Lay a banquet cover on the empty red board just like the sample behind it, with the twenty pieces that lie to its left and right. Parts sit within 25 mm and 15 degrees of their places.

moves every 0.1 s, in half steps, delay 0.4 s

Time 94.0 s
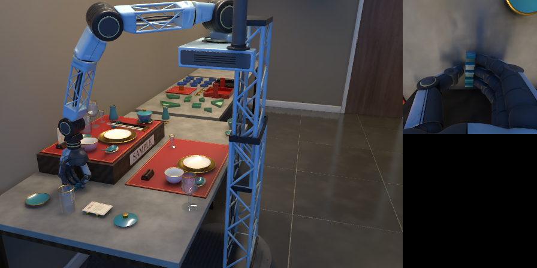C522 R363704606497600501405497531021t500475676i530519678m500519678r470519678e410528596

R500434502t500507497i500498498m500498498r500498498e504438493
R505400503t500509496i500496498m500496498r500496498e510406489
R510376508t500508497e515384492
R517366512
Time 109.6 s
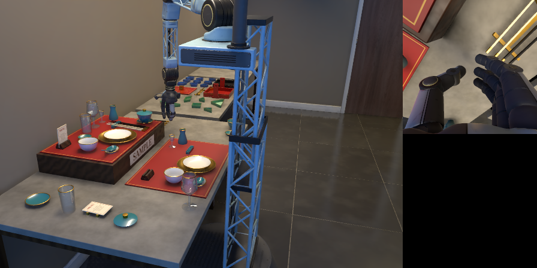C522 R452684786497600509470490595016t500480675i530519678m500519678r470520678e462501762

R430510525504532501500t500496502i500502501m500501501r500502501
R450508516504522501500r500501501
R475504508
R492502502502502500500m500501500
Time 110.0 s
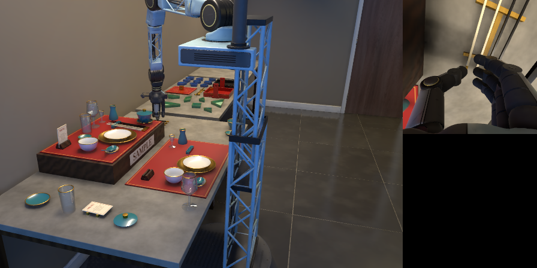C522 R432688799501599513508487599009t500484674i530516677m500517677r470518677e442510750

hold
hold
hold
hold
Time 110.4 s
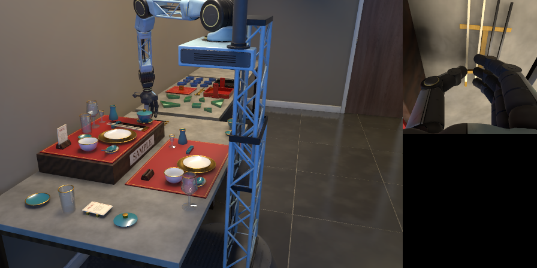C522 R421689802504599515525485596013t500481676i530517678m500517678r470518678e431517741

R494512499
R488526501
R484542500
R484546500
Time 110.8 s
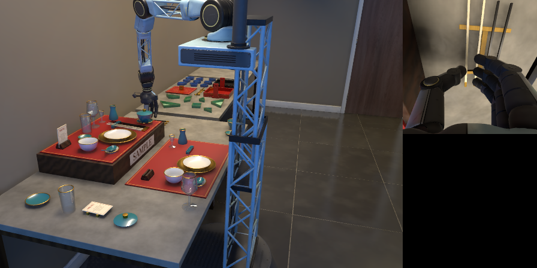C522 R421689803504599515524484596014t500480676i530517678m500517678r470518678e431517741

R489542498500502500500
R496532499
R498522500
R500514500
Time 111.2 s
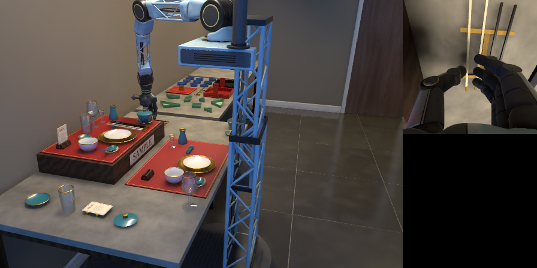C522 R419696803504599515524484596014t500480676i530517678m500517678r470518678e430526740

R500508500
hold
hold
hold
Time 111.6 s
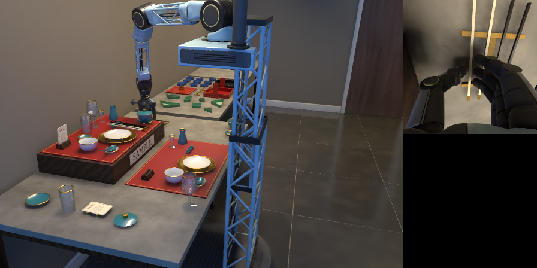C522 R418702803504599515525484596014t500480676i530517678m500517678r470518678e430531739

Rt500504500i500496500m500497500r500497500
R500500500t500505500i500495500m500495500r500496500
Rt500505500i500494500r500496500
Rt500505500i500494500m500495500r500496500
Rt500505500i500494500m500495500r500496500
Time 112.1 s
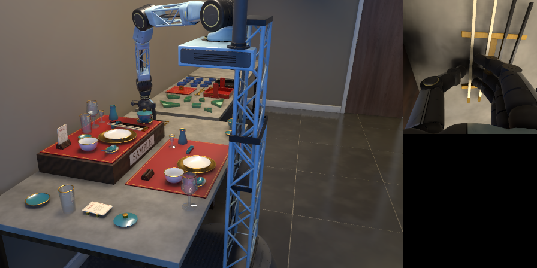C522 R418703803504599515525484595014t500480676i530517678m500517678r470518678e430532740

Rt500501500i500495500m500495500r500496500
Rt500502499i500498499m500499500r500499500
Rt500505497i500498498m500498498r500499499
Rt500509496i500497498m500498498r500498499
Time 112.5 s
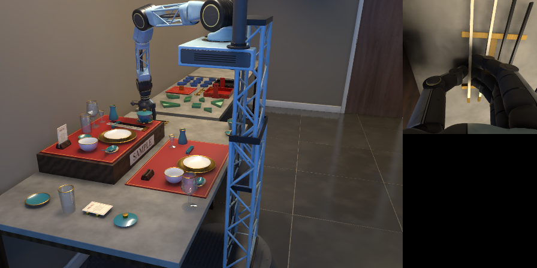C522 R418703803504599515525484595004t500485676i530511679m500512678r470513678e430532740

Rt500509496i500496498m500497498r500497498
Rt500508497
hold
R500498500
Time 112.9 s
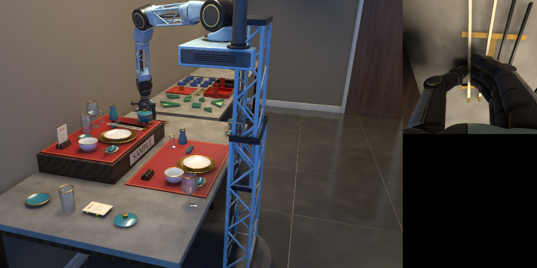C522 R418703803504599515525484595002t500486676i530510678m500511678r470513678e430532740

R502480500
R505460497
R527434485
R554422468498500500500
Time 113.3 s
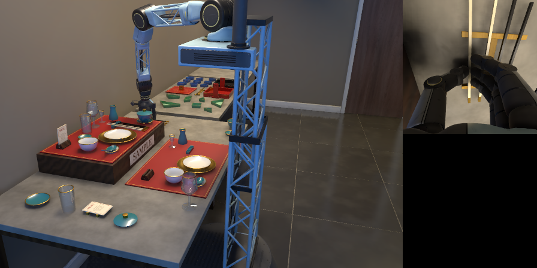C522 R418703803504599515525484595002t500487676i530510678m500512678r470513678e430532740

R581422452496502501500
R600436439492502502500
R610450428492502500500
R611458424492502500500
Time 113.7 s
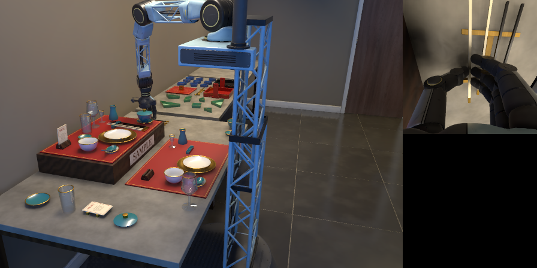C522 R421693801504599516525484595002t500487676i530510678m500512678r470513678e432517742

R607464416492502502500
R606470412492502502500
R605474407492502502500
R600478402492502500500
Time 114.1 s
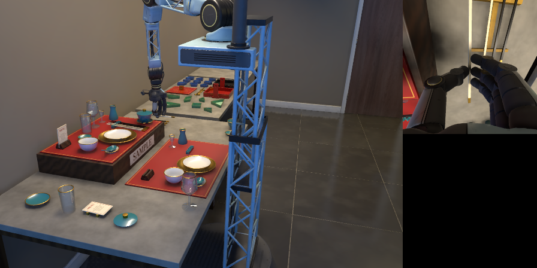C522 R439681790503599513526487596002t500487676i530510678m500512678r470513678e442501749

R592478397492502500500
R590480394492502502500
R587480391492502502500
R582482388492502502500
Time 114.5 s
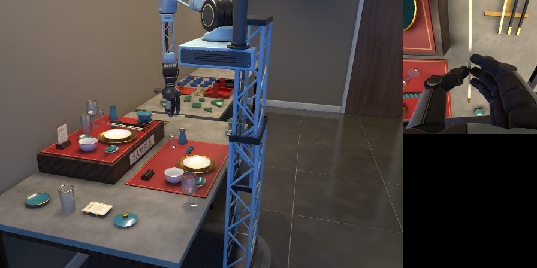C522 R463674769501600508528492596002t500487676i530510678m500512678r470513678e466488761

R575486383492502502500
R572492380492502502500
R567502377492502502500
R561514376492502502500
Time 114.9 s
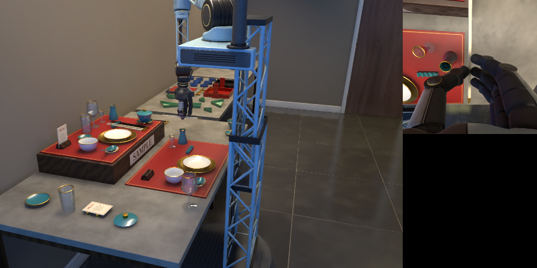C522 R482669747501600503529497596002t500487676i530510678m500512678r470513678e484487768

R553528378494502501500
R546542386494502501500
R536560403494502501500e516634515
R528572421494502501500
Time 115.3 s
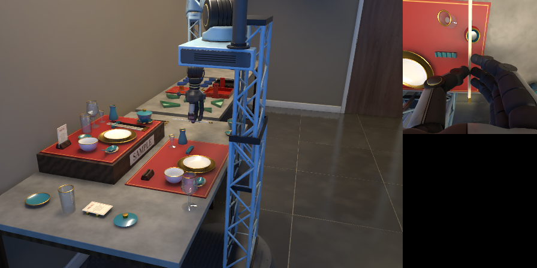C522 R495668725499600499530501595002t500487676i530510678m500512678r470513678e495493773

R519586442
R513594460
R507584478
R502564491
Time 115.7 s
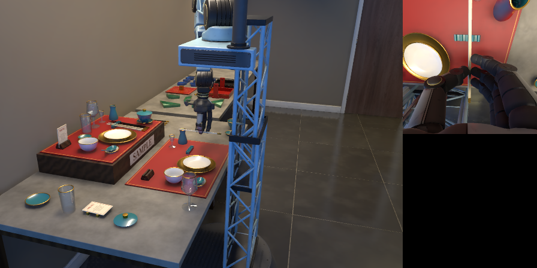C522 R506678700498600495532506595002t500487676i530510678m500512678r470513678e504524778

R501542498
R502528500
R500514500
hold
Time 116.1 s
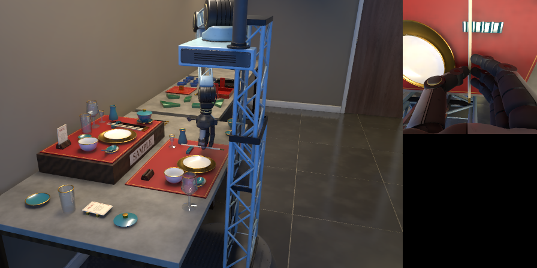C522 R508696692498600494532507595002t500487676i530510678m500512678r470513678e505544776

R500500500m500496498r500495498
hold
Rt500505498i500497499m500497499r500496499
Rt500502500i500499500m500499500r500499500
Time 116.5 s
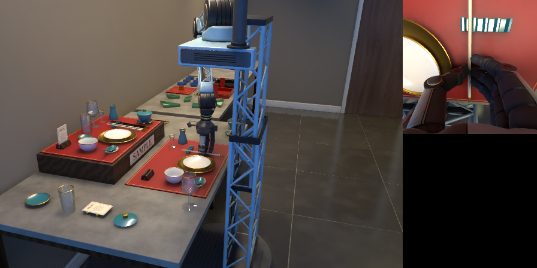C522 R508701692498600494532507595002t500487676i530510678m500512678r470513678e505548776

R500502500t500499500i500501500m500501500r500501500
hold
Ri500501500m500501500r500501500
Rt500499500i500501500m500501500r500501500
Rt500497500i500503500m500503500r500503500
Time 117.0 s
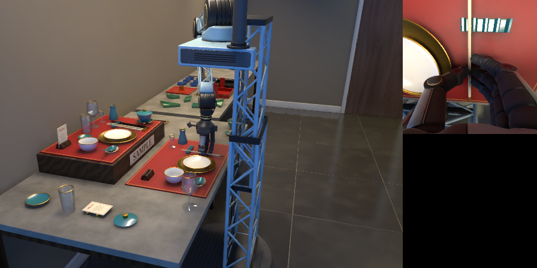C522 R508701692498600494532507595003t500486676i530510678m500512678r470514678e505548776

Rt500495500i500504500m500504500r500504500
R500498500t500496500i500504500r500503500
R500482500i500504500r500501500
R499462502i500503500
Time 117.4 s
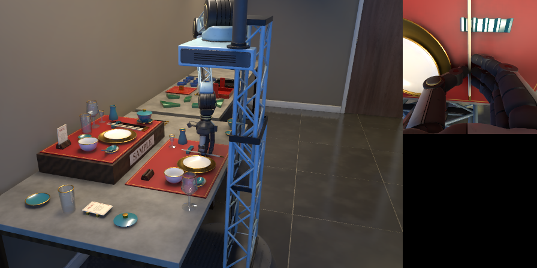C522 R508701692498600494532507595006t500484676i530512678m500514678r470515678e505548776

R496436515m500501500
R492418535502500500500
R483420564
R474434589504498499500
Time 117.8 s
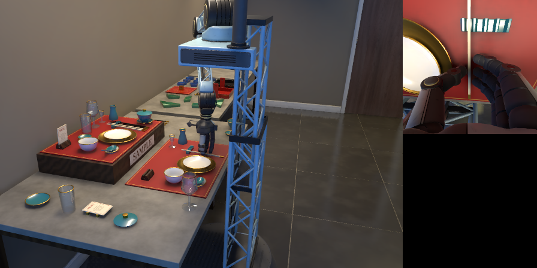C522 R508698692498600494532507595013t500481676i530516678m500517678r470518678e504545776

R465452609503498497500
R457466621505498497500
R451480629506498499500
R447490628506498499500
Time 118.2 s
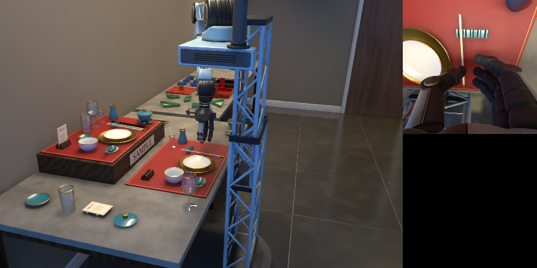C522 R505684701498600495532505595014t500481676i530517678m500517678r470518678e503528778

R442500627506498499500
R436504625506498499500
R431508622508498498500
R427510616508498498500
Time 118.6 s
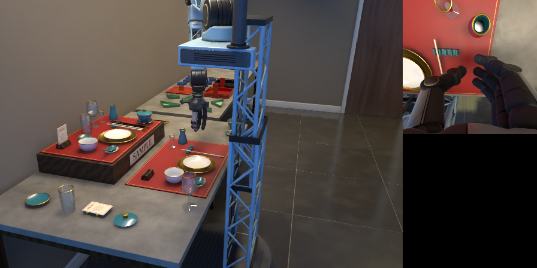C522 R495677730500600499530501595014t500481676i530517678m500517678r470518678e492501774

R423512613508498498500
R418512610508498498500
R413512608507498496500
R408512605508498498500
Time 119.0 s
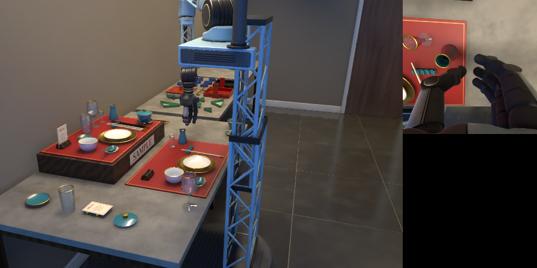C522 R481679755501600503529497596014t500481676i530517678m500518678r470518678e480495769

R403512600508496498500
R404514595
R397514593508498498500
R396516587508498498500
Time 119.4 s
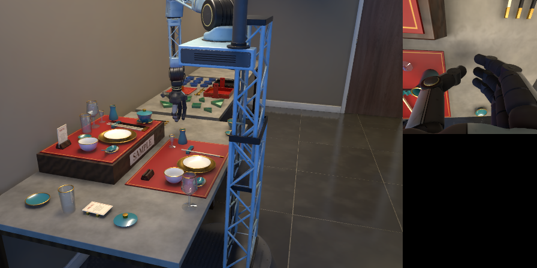C522 R463682778502600507528492596014t500481676i530517678m500518678r470518678e463497762

R394516579508498498500
R401518574508498498500
R419518557
R445516536504498501500
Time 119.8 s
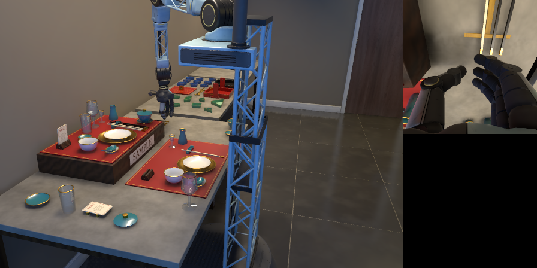C522 R442685797503599511526488596014t500481676i530517678m500518678r470518678e446506753

R473510517504500501500
R493504506
hold
hold
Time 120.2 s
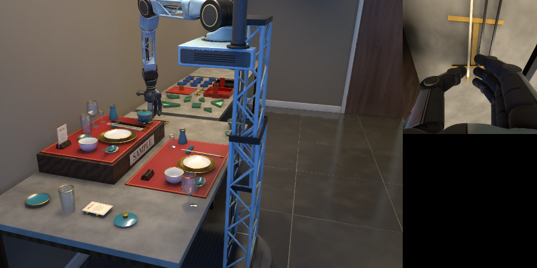C522 R425688809504599514525486596014t500481676i530517678m500518678r470518678e437516746

hold
hold
R490522502
R482542502
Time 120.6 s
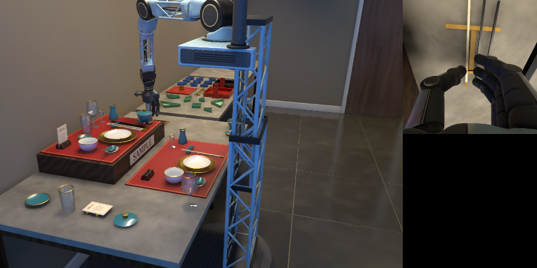C522 R423689810504599515525484596014t500481676i530517678m500518678r470518678e435520745

R484554500
R486550501
R494540501
R498526500
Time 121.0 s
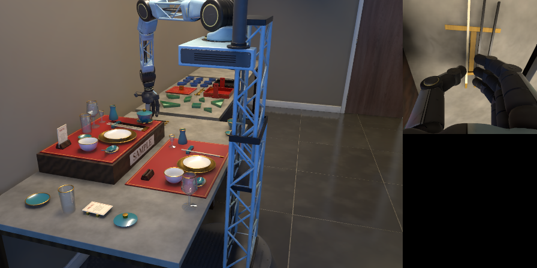C522 R422694810504599515525484596014t500481676i530517678m500518678r470518678e435525745

R500512500
hold
hold
R500500500t500502500i500498500m500498500r500498500
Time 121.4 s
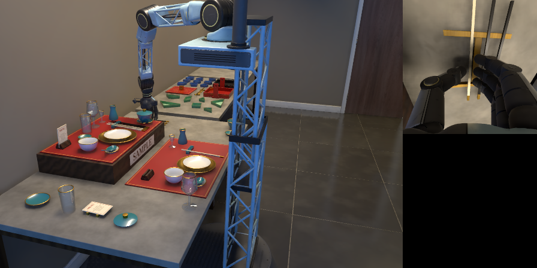C522 R420702811504599515525484596014t500481676i530517678m500518678r470518678e434534744

Rt500505500i500495500m500495500r500495500
Rt500505500i500495500
R500500500t500505500i500494500m500495500r500495500
Rt500505500i500494500m500495500r500495500
Rt500503500i500494500m500495500r500495500
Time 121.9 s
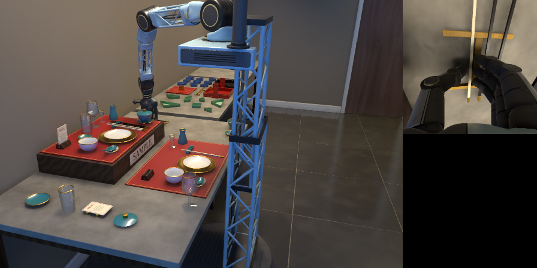C522 R420703811504599515525484596011t500482676i530516678m500516678r470516678e435534744

Rt500502499i500499499m500499499r500499499
Rt500505497i500498498m500499498r500499498
Rt500508496i500497498m500498498r500498498
Rt500509496i500496498r500496498
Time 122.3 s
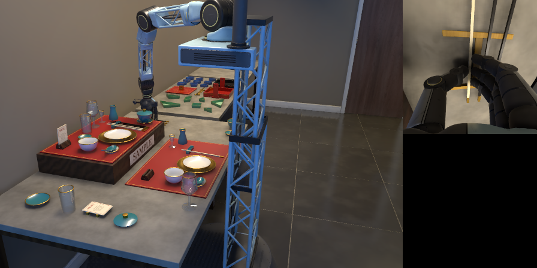C522 R420703811504599515525484596003t500486677i530511679m500512679r470512679e435534744

Rm500496499
Rt500507497
R500496500
R502482500
R505462497
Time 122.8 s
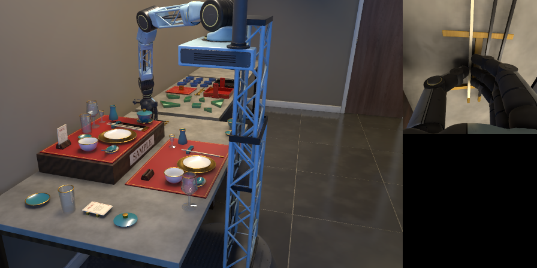C522 R420703811504599515525484596002t500487676i530511678m500512678r470512678e435534744

R525438486496500501500
R550426469494500501500
R579428454492502502500
R598440437488502503500
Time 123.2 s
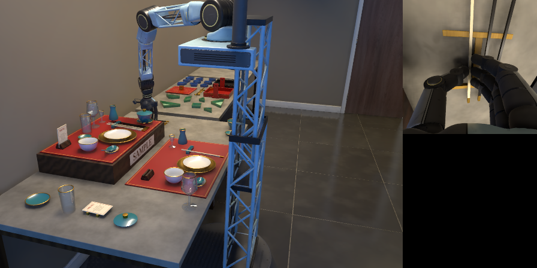C522 R420700811504599516525484595002t500487676i530511678m500512678r470512678e434530744

R606454427486502503500
R607462423484500504500
R605470417484500502500
R602476413484502502500
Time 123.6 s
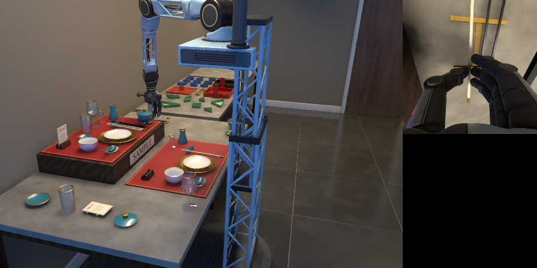C522 R432686803503599512526488596002t500487676i530511678m500512678r470512678e443509751

R599480406484502504500
R598482404484502504500
R595484401484502504500
R588488396484502504500
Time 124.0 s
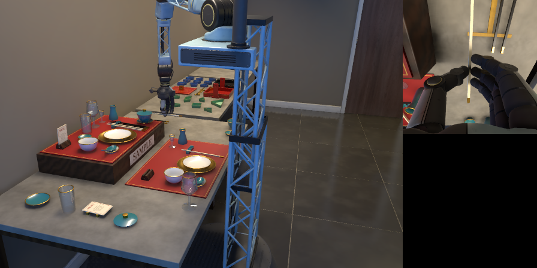C522 R451679789500600504526496596002t500487676i530511678m500512678r470512678e458498759

R583488393486502503500
R580486390486502503500
R576488387484500504500
R571494384484500504500
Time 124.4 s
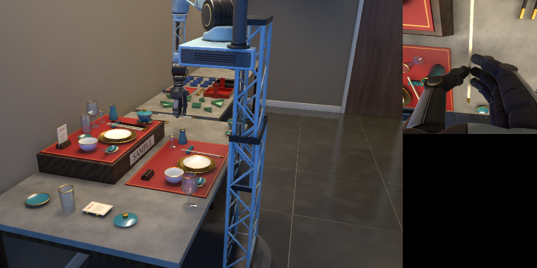C522 R473675767498600493527507596002t500487675i530511678m500512678r470512678e484490769

R564500382484502504500
R562506380484502504500
R557516379486502503500
R551530379486502503500
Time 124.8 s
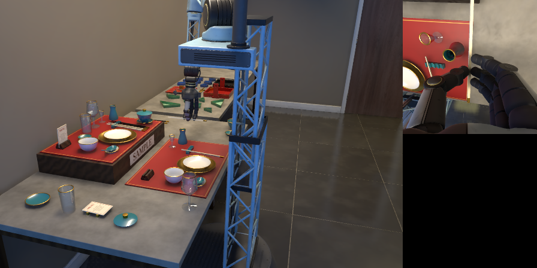C522 R489672744495599484528517595002t500487675i530511678m500512678r470512678e504490774

R542548385486502503500
R535566397488500503500
R525582424492500502500
R516588449
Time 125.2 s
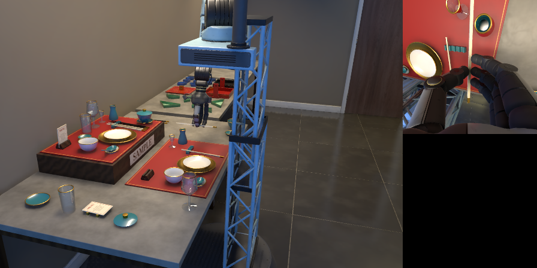C522 R500673722492597476528525593002t500487675i530511678m500512678r470512678e517497777

R508576473498500500500
R503556489
R501538498
R500524500
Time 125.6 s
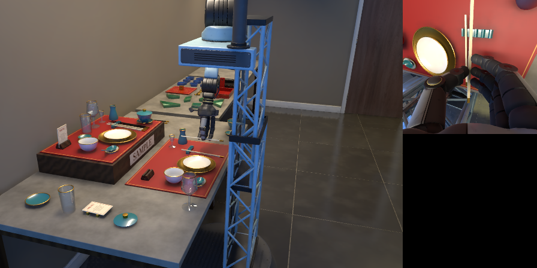C522 R508689700490594468528533590002t500487675i530511678m500512678r470512678e531527779

R500512500
hold
hold
Rt500503499i500498499m500498499r500498499
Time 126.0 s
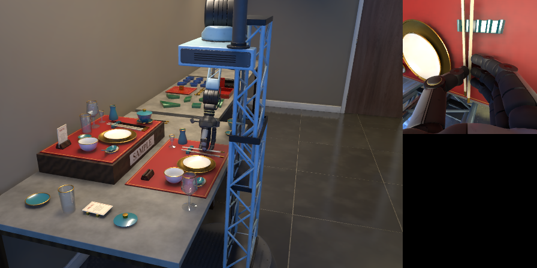C522 R509700697490594468528534590002t500487675i530511678m500512678r470512678e532536778

R500504500t500500501i500499500m500499500r500499500
Rt500499500i500501500m500501500r500501500
Rm500501500r500501500
Rt500499500i500501500m500501500r500501500
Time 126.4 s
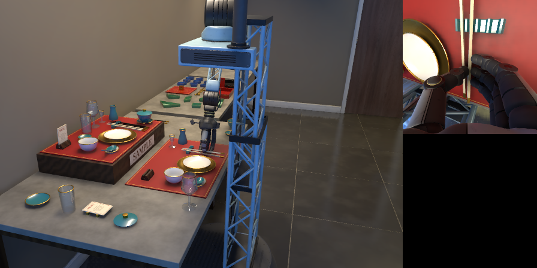C522 R509700697490594467528534590002t500487675i530511678m500512678r470512678e532536778

Rt500498500i500501500m500502500r500502500
R500504500t500495501i500504500m500505500r500504500
Rt500494501m500504500
R500500502t500494501r500502500
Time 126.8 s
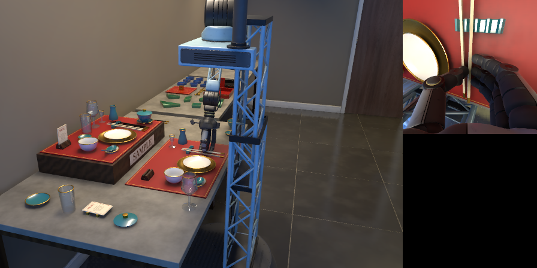C522 R509700697489594467528534590004t500486675i530512678m500513678r470514678e532536778

R501492504t500495501
R499476506t500497500i500501500
R497462515t500499500i500502500
R487460548504500499500t500501500
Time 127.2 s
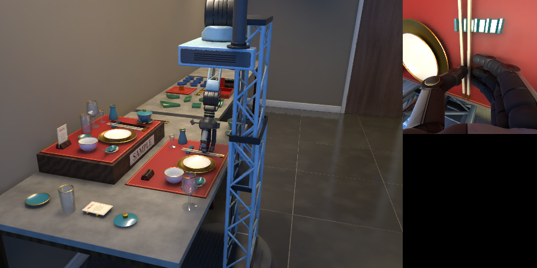C522 R509701697490594468528534590012t500482676i530516678m500517678r470517678e532537778

R478466586506500499500i500501500
R467476617508498498500
R457484630509498496500
R450488634511498495500
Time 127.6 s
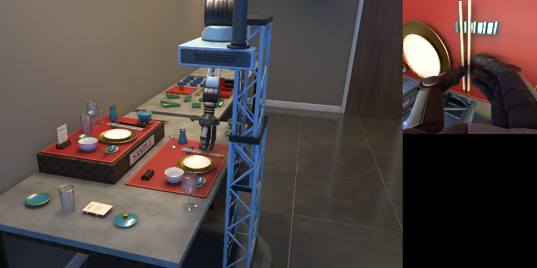C522 R508694702490594469528533590015t500479676i530517678m500517678r470517678e530528779

R446492633511500495500
R443494631512500497500
R438496628512498497500
R432496626512498497500
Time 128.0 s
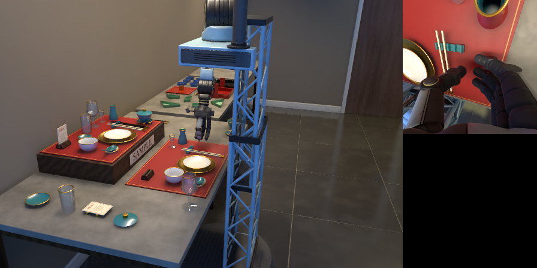C522 R500690728492596475528526592014t500480676i530518678m500517678r470517678e516513779

R425498623512498497500
R422498620514498497500
R417498617514498497500
R412498612512498497500
